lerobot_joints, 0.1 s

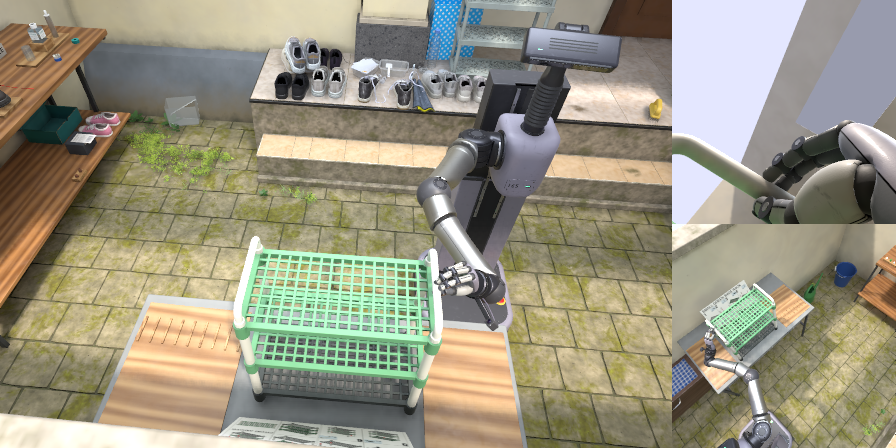R joints 98 36 73 67 -31 98 -87, 665 -324 425, 44 -90 9, -2 9 100, 11, tips 12 28 105, 20 51 105, 6 52 105, -8 36 48. Torso joints 684. Base. Camera 1209 -507 1196, -67 -4 -74, -8 100 2
{"j1.pos": 98.1, "j2.pos": 35.5, "j3.pos": 73.0, "j4.pos": 67.0, "j5.pos": -30.7, "j6.pos": 97.7, "j7.pos": -87.1, "grip.pos": 14, "thumb_x.pos": 12.4, "thumb_y.pos": 27.8, "thumb_z.pos": 104.6, "index_x.pos": 19.8, "index_y.pos": 50.6, "index_z.pos": 104.9, "middle_x.pos": 5.5, "middle_y.pos": 52.5, "middle_z.pos": 105.3, "ring_x.pos": -8.4, "ring_y.pos": 36.0, "ring_z.pos": 47.6, "t1.pos": 684.2, "forward.pos": 0.0, "left.pos": 0.0, "turn_left.pos": 0.0}

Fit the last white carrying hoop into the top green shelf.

{"j1.pos": 97.9, "j2.pos": 35.4, "j3.pos": 72.9, "j4.pos": 66.7, "j5.pos": -30.7, "j6.pos": 97.7, "j7.pos": -86.9, "grip.pos": 0, "thumb_x.pos": 13.5, "thumb_y.pos": 37.5, "thumb_z.pos": 102.0, "index_x.pos": 19.0, "index_y.pos": 45.9, "index_z.pos": 103.4, "middle_x.pos": 5.3, "middle_y.pos": 49.4, "middle_z.pos": 104.2, "ring_x.pos": -8.4, "ring_y.pos": 36.0, "ring_z.pos": 46.6, "t1.pos": 684.1, "forward.pos": 0.0, "left.pos": -0.1, "turn_left.pos": 0.0}
